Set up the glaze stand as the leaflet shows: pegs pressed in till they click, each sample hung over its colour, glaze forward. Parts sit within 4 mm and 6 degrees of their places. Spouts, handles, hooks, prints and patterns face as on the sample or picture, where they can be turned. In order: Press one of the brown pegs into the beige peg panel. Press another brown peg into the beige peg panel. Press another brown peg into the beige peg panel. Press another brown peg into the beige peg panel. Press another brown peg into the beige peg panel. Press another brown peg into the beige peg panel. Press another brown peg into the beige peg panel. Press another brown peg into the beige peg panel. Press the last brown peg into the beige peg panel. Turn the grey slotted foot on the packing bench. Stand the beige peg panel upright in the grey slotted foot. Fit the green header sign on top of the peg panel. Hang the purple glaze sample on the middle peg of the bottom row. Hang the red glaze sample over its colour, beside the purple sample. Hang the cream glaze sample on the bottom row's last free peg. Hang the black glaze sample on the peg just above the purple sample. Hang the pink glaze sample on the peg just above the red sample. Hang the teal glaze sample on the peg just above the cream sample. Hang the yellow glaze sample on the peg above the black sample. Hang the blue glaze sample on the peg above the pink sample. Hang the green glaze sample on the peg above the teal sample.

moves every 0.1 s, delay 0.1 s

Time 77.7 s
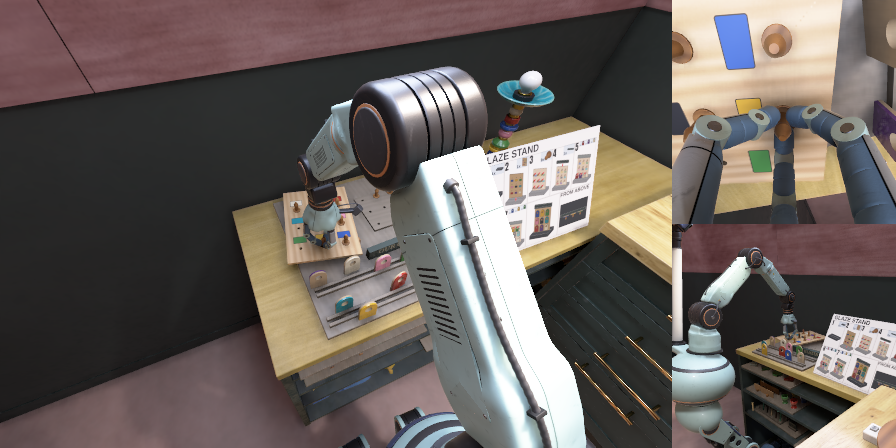C548 R490658373500600500458500409007t500488646i510505647m491506646e518538315

R499506500499500500500
R500507500
R500509500
R500511500
hold
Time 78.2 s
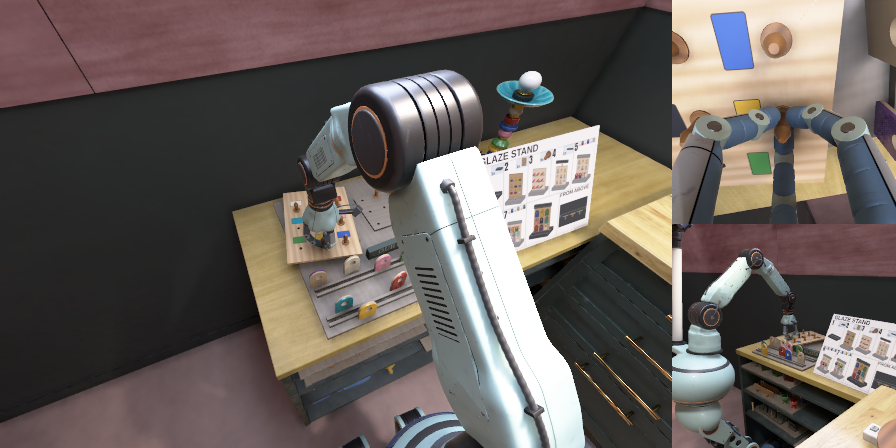C548 R489659374500600500458500409007t500488646i510505646m490505646e518539316

hold
R501508500
R501505500
R500503500
R500502500
R500501502
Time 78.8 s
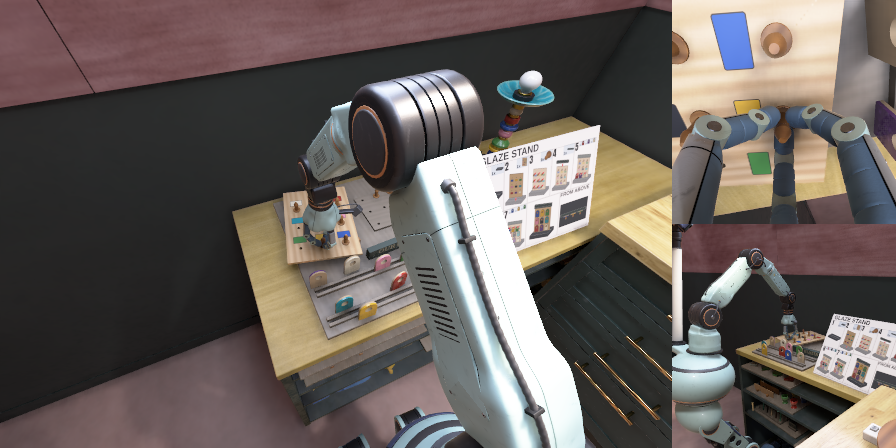C548 R489659373500600500458499409007t500488646i509505646m490506646e518539315

R500501504
R501501507t500503499i494497497m505496497
R503502510
R507502512
R509501511
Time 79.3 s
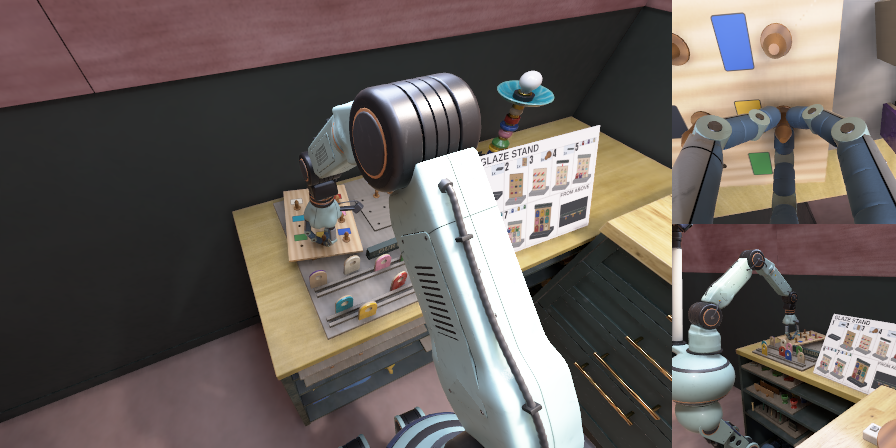C548 R490658377500600499458499409007t500488646i509505646m490506646e518540317

R510501509
R510502507
R508502505
R506501503
hold
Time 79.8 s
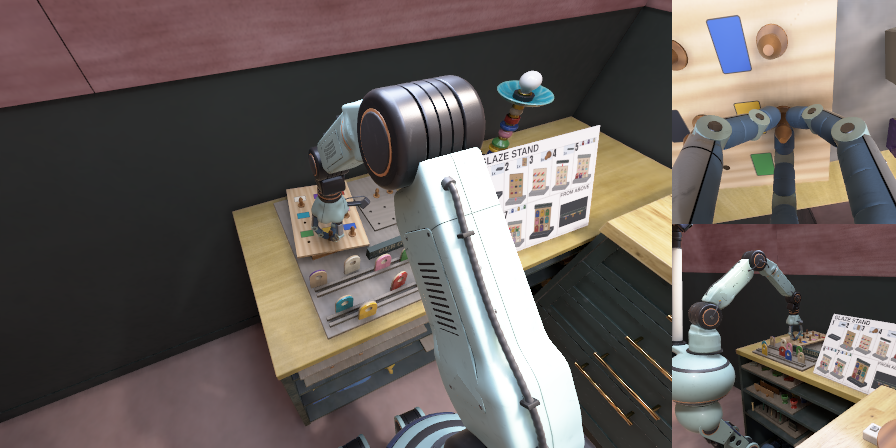C548 R495658380500600500459499409007t500488646i509505646m490506646e520541319

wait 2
Rt500501500i497498499m503498499
Rt500501500i499500500m500500501
Rt500498500i502501500m498501500
Rt500496500i504502500m496502500
Rt500490500i509505500m491505500
hold
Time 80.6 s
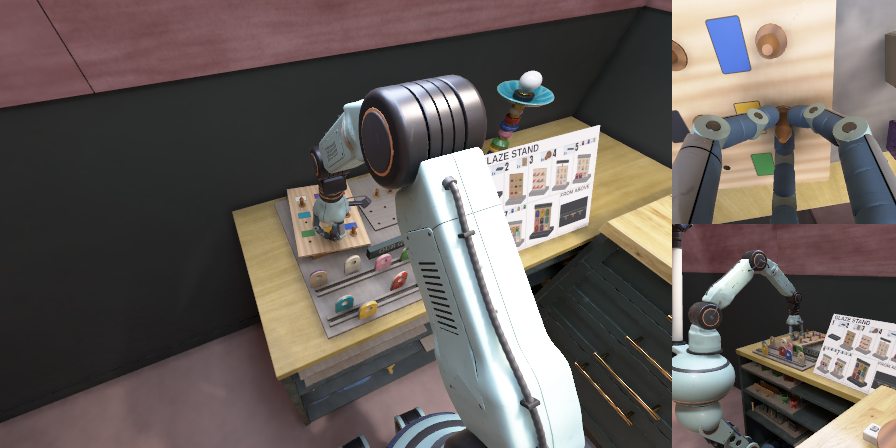C548 R495659380500600500459499409011t500486647i511506647m489507646e521541319

Rt500495500
R500500500
Rm499500500
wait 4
R500499500
R500497500
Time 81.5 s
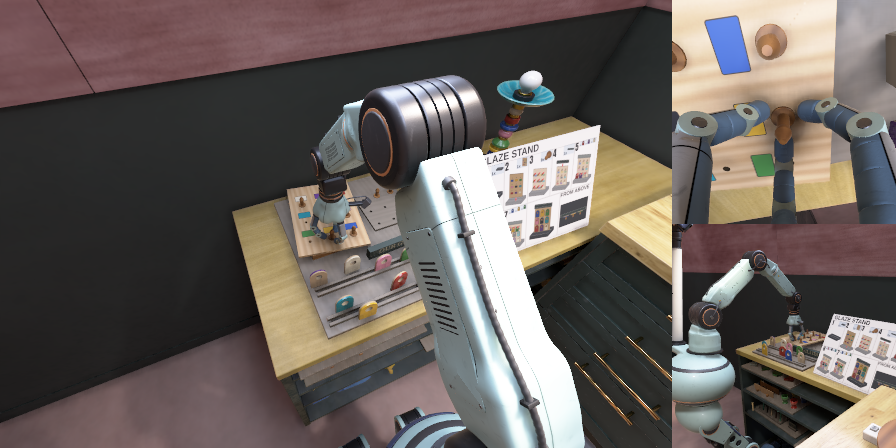C548 R495659380500600500458499409028t500478647i519511647m481511647e521541319

R500495500
R500490500
R500484500
R500479500
R500476500
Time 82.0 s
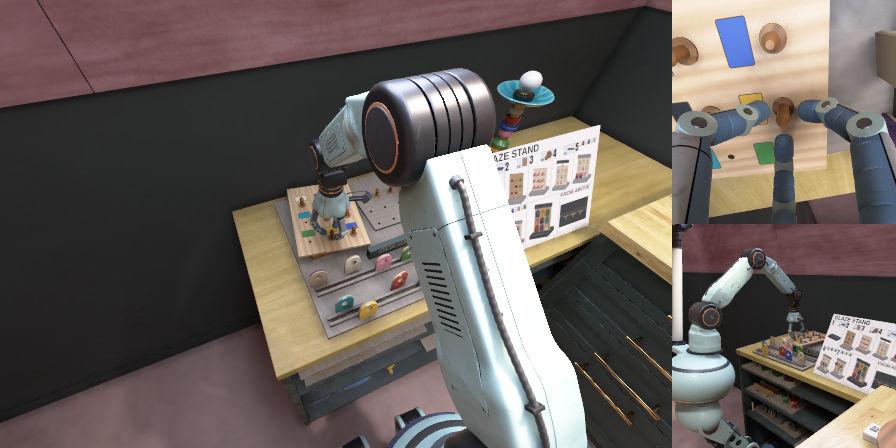C548 R495653380500600500458499409028t500478647i519511647m481511647e521539317

R502478505
R504483512500501500500
R509490523501503499500
R515497537502504499500
R522502546502505499500
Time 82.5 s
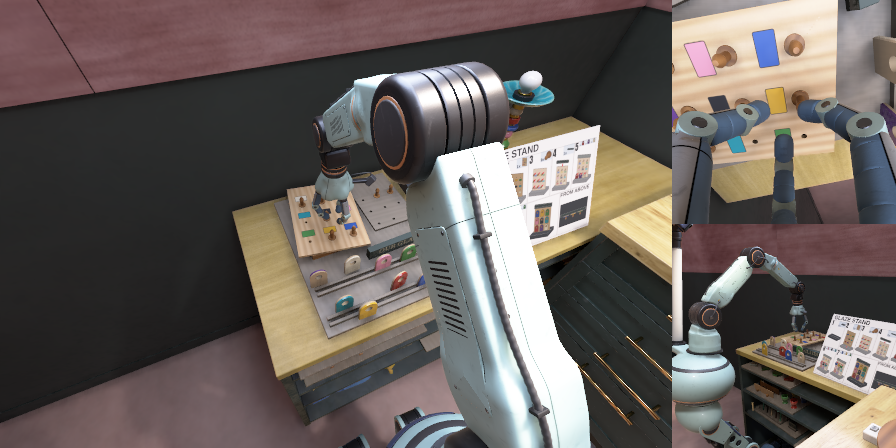C548 R497644386500600500457500410028t500478647i519511647m481511647e523537316

R527504549502506499500
R530505548503506499500
R534505545503506498500
R537506542503506498500
R538507538503506498500
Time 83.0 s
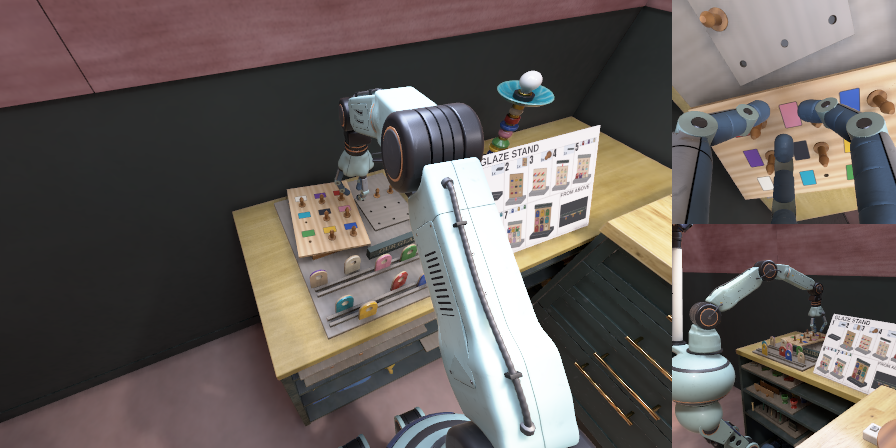C548 R514646413503600504447505416028t500478647i519511647m481511647e529553330

R538508533503505498500
R533508526503504499500
R523510516502503499500
R512514508
R503513503
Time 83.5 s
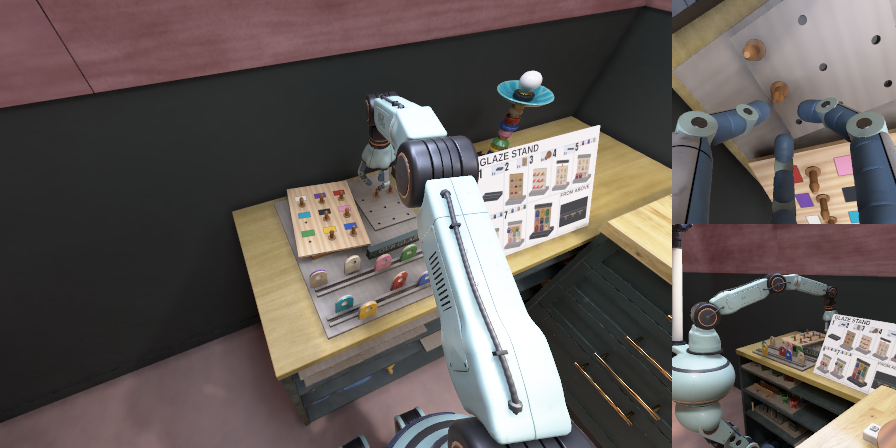C548 R531651428505600507440509420028t500478647i519511647m481511647e537570338

R500507501501500500500
hold
hold
hold
R500506501
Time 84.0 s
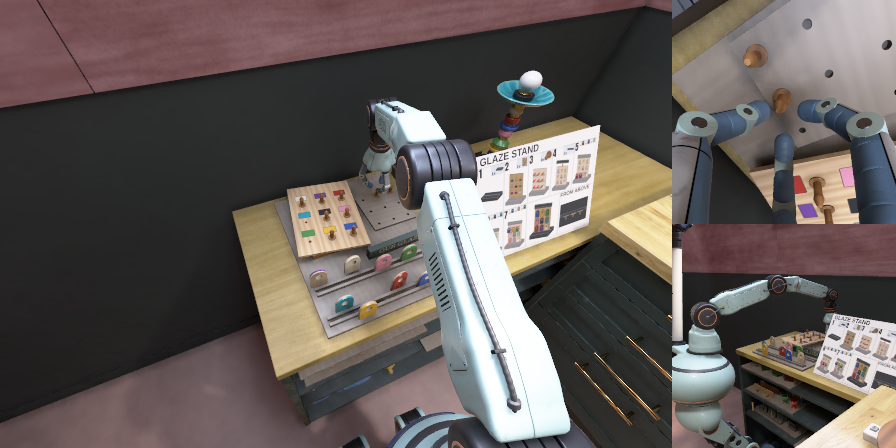C548 R531654428505600508440510420028t500478647i519511647m481511647e537572339

R501512503
R501515503
R501515502
R501512501
R501511500
